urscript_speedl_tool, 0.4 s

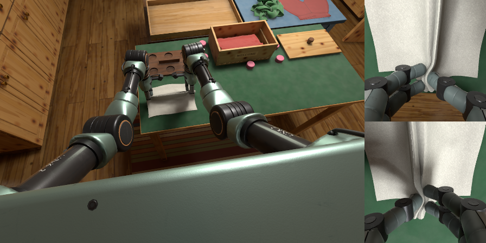R 38 705 497, -1 100 1, -16 -1 99, 1, tips 0 -12 146, 12 6 147, -12 6 147. L -162 707 464, 0 100 1, 17 1 -99, 1, tips 0 11 145, 12 -7 146, -12 -7 146. Base. Camera 769, 0 91 41, 100 0 0

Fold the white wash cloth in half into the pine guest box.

speedl(in_tool([0.011, 0.012, -0.040, 0.00, 0.00, 0.00]), a=5) # right
rq_move(255) # right
set_thumb([0.000, 0.000, 0.000]) # right
set_index([0.000, 0.000, 0.000]) # right
set_middle([0.000, 0.000, 0.000]) # right
speedl(in_tool([-0.010, -0.012, -0.040, 0.00, 0.00, 0.02]), a=5) # left
rq_move(255) # left
set_thumb([0.000, 0.000, 0.000]) # left
set_index([0.000, 0.000, 0.000]) # left
set_middle([0.000, 0.000, 0.000]) # left
set_base([0.000, 0.000, 0.000])
